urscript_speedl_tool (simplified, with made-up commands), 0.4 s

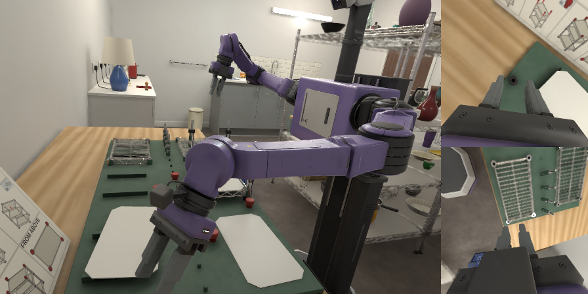R -10 143 1163, -20 98 -6, -94 -21 -28, 20. L -72 341 332, -37 85 -38, -72 0 69, 42. Base. Camera 407, 3 32 95, 100 -10 0

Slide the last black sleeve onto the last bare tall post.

right: speedl(in_tool([0.000, 0.000, 0.000, 0.00, 0.00, 0.00]), a=5)
right: rq_move(201)
left: speedl(in_tool([-0.013, -0.001, 0.067, -0.01, 0.00, 0.01]), a=5)
left: rq_move(141)
set_base([0.000, 0.000, 0.000])
